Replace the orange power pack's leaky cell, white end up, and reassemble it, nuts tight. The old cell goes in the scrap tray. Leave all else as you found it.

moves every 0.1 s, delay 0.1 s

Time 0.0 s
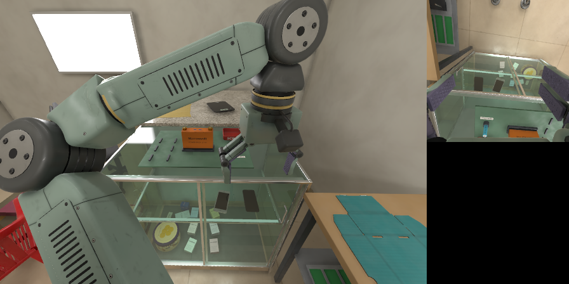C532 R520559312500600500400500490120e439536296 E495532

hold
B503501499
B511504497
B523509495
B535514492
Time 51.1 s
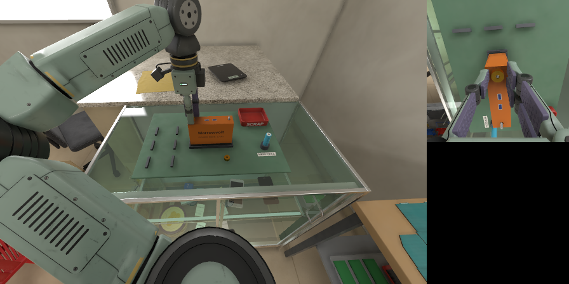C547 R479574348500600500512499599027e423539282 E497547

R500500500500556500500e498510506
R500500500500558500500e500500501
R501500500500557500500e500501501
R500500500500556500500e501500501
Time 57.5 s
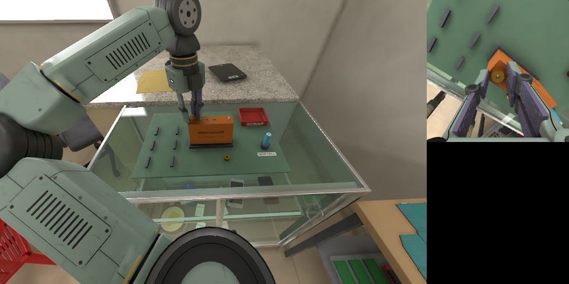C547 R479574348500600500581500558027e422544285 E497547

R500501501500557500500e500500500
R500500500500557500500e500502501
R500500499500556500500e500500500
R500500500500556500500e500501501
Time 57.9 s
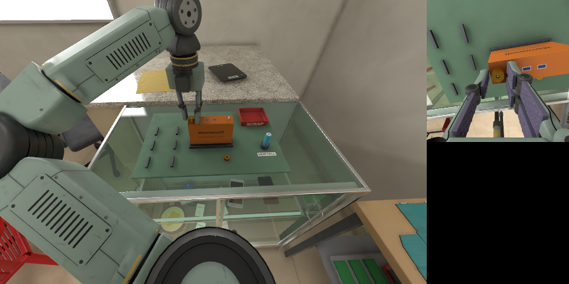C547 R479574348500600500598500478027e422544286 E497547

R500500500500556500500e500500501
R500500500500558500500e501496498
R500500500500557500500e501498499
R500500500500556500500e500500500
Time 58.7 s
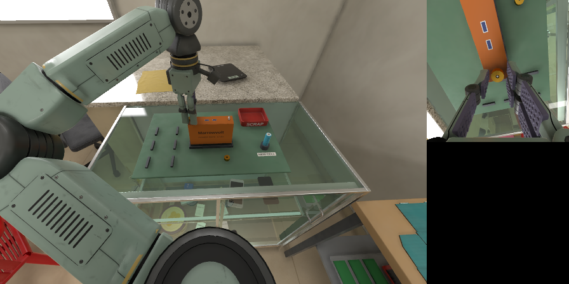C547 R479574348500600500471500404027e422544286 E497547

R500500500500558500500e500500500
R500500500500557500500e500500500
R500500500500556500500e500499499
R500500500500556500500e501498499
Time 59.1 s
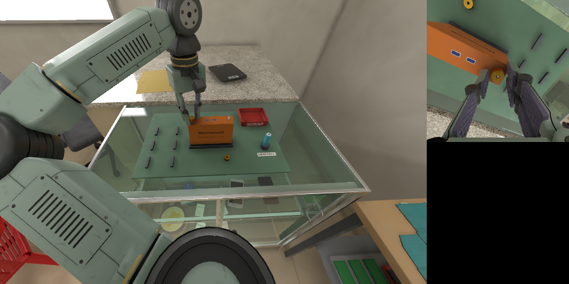C547 R479574348500600500409500458027e422545286 E497547

R500500500500556500488e500506504
R500500500500557500500e499505503
R500500500500550500500e499505503
R500500500500511501500
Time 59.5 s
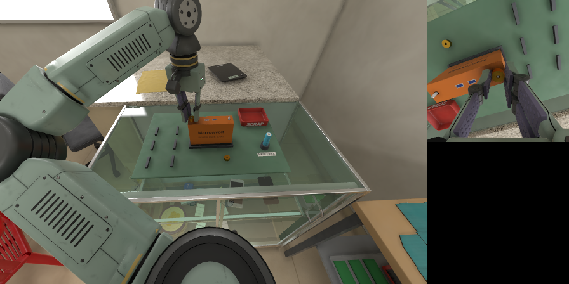C547 R479574348500600500407500537018e422546286 E497547

R500500500500469500500
R500500500500447500500
R500500500500444500500
R500500500500443500500
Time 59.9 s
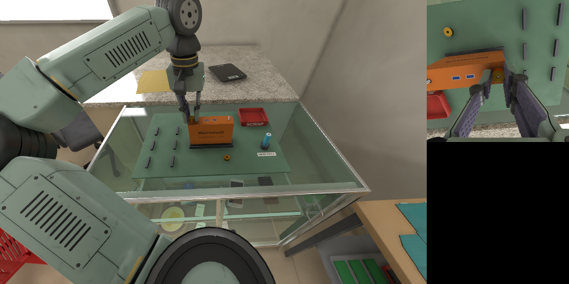C547 R479574348500600500400500497018e422542284 E497547

R500500500500442500500e504487493
R500500500500443500500e501498499
R500500500500444500500e500501501
R500500500500443500500e500500501
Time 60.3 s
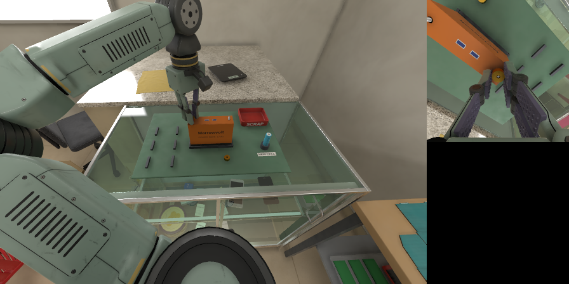C547 R479574348500600500435500424018e424536280 E497547

R500500500500442500500e500500501
R500500499500443500500e500500500
R500500499500443500500e500501500
R500500500500443500500e500500500
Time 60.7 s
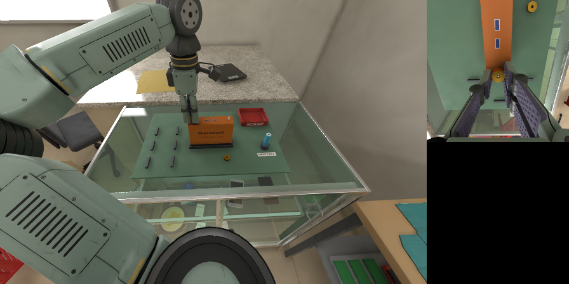C547 R479574348500600500514500401018e424536280 E497547

R500500500500443500500e500500500
R501500500500442500500e500500500
R501500500500443499500e500500500
R501500500500444499500e500500499
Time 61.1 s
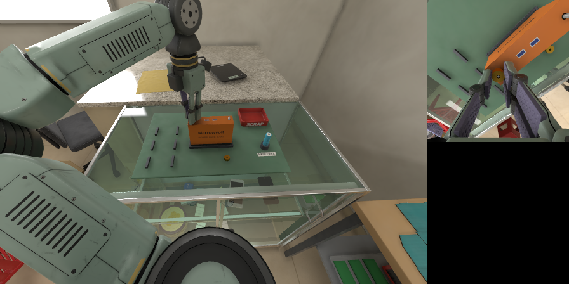C547 R479574348500600500588500452018e424536280 E497547

R501500500500444500500e500500499
R501500500500444500500e500500500
R501500500500442500500e500500500
R501500500500444500500e500499499
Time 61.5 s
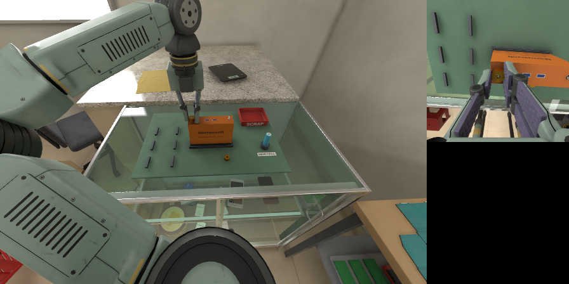C547 R479574348500600500598500522018e424536280 E497547

R501500500500442500500e500500500
R501500501500443500500e498504502
R501500501500443500500e500500500
R500500501500443500500e500498498
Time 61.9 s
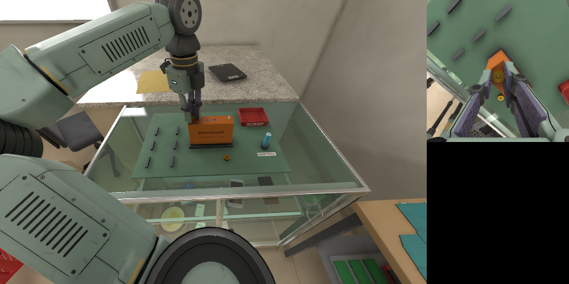C547 R479574348500600500549500587018e424536280 E497547

R500500500501444500500e500499498
R500500500501443500500e501496497
R500500500500447500500
R500500501500467500500
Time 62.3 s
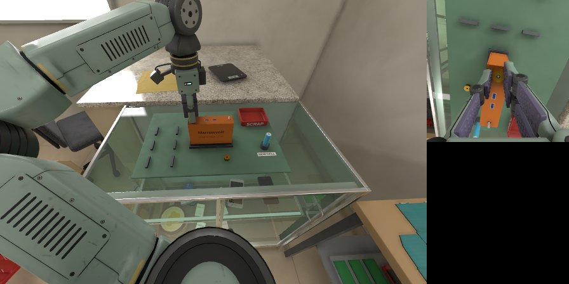C547 R479574348500600501470499595018e424535279 E497547

R500500500500486500500
hold
hold
R500500500500522500509
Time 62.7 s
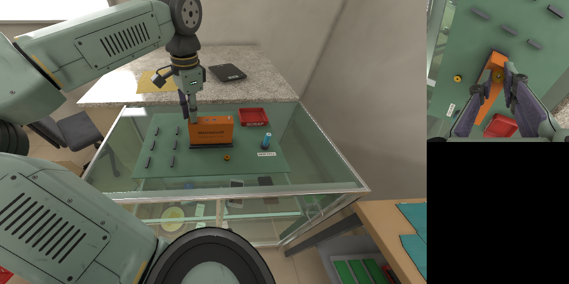C547 R479574348500600500450500587018e425531277 E497547

R500500500500544500500
R500500501500552500500e492527517
R500500500500553500500
R500500500500552500500
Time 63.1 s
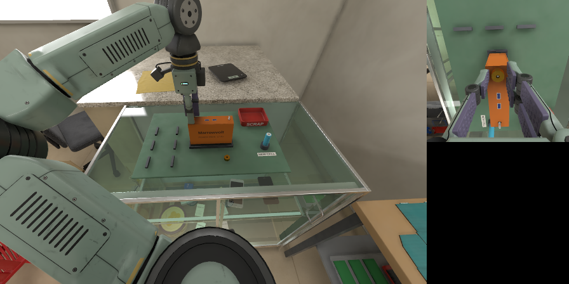C547 R479574348500600501507499600027e423538281 E497547

R500500500500553500500e498511507
R500500500500554500500e500504504
R500500500500552500500e501500501
R500500500500553500500e501498500
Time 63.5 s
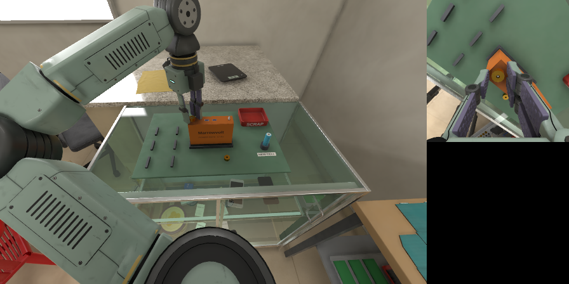C547 R479574348501600500575499567027e422544285 E497547

R500500500500554500500e500501501
R500500500500553500500e500501501
R500501500500552500500e500503502
R500500500500552500500e500499499
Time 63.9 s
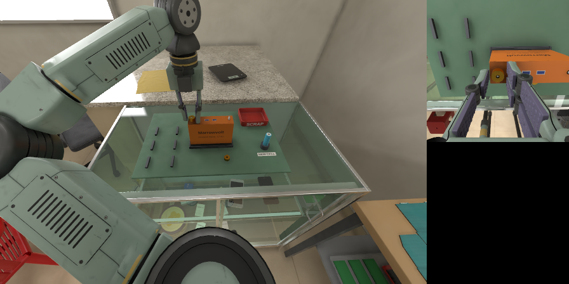C547 R479574348501600499600499495027e422544285 E497547

R500500500500553500500e500500500
R500500500500553500500e500499499
R500500500500554500500e500498499
R500500500500553500500e500500500
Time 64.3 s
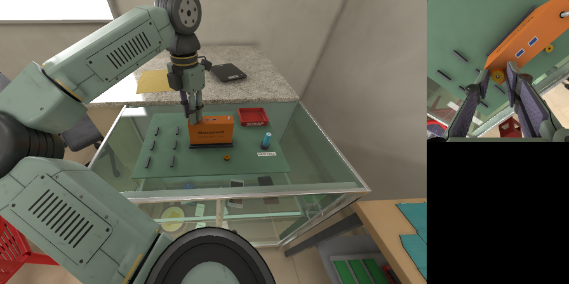C547 R479574348500600499568499427027e422544286 E497547

R500500500500553500500e500498499
R500500500500552500500e500500500
R500500500500552500488e500499499
R500500500500553500500e499504502
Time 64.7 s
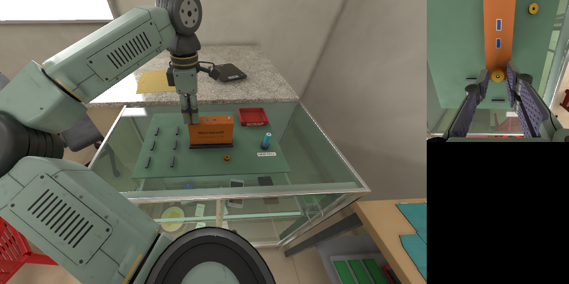C547 R479574348500600499497499400027e422544286 E497547

R500500500500546500500e500499499
R500500500500510500500
R500500499500470500500
R500500500500450500500e503483489
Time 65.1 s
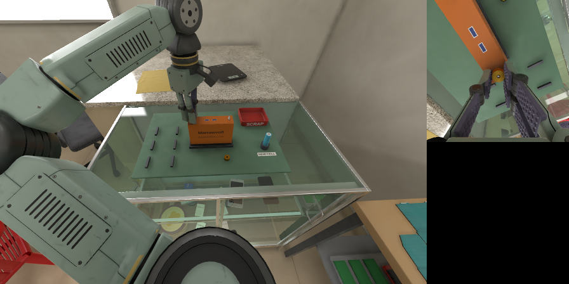C547 R479574348500600500462499408018e422543285 E497547

R500500500500447500500
R500500500500447500500e504484490
R500500499500446500500e501496497
R500500500500446500500e500500499
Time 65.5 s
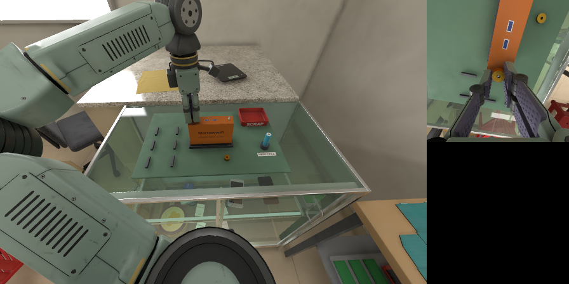C547 R479574348500600500537500407018e424536280 E497547

R500500500500447500500e500500500
R501500500500447500500e500500500
R501499500500446500500e499501501
R501499500500447500500e499502501
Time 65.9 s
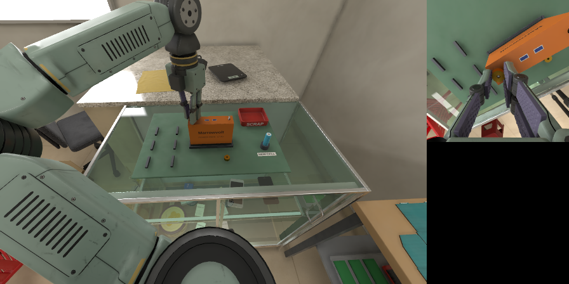C547 R479574348500600500591500459018e424536280 E497547

R501500500500447500500e499502501
R500500500500446500500e500499498
R500500500500446500500e500500499
R501499500500448500500e501498498
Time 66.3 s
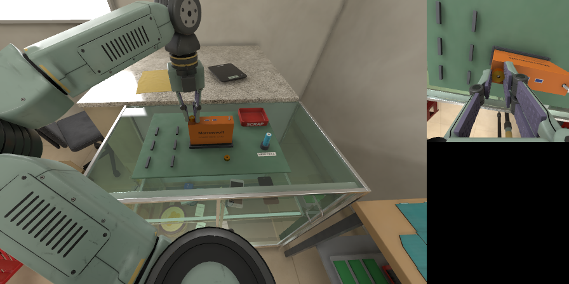C547 R479574348500600500590500544018e424536280 E497547

R501499500500447500500e500499499
R500499500500447500500e499503502
R500499500500446500500e499501501
R500500501500447500500e500499500
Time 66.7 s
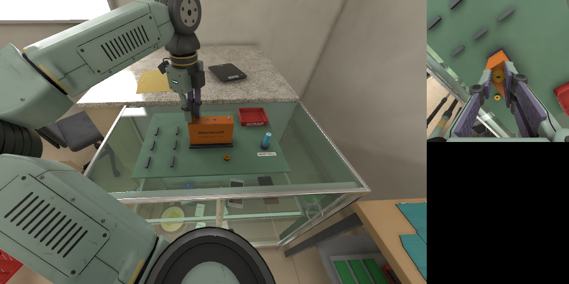C547 R479574348500600500542500591018e424536280 E497547

R500500500500448500500e502495497
R500500500500448500500e502496497
R500500500500450500500e503491495
R500500500500468500500
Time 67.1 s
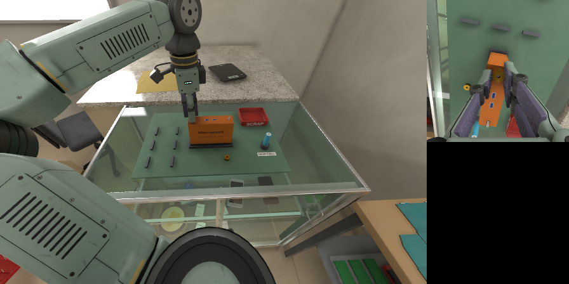C547 R479574348500600500468500595018e424534279 E497547

hold
hold
hold
R500492500500506500500
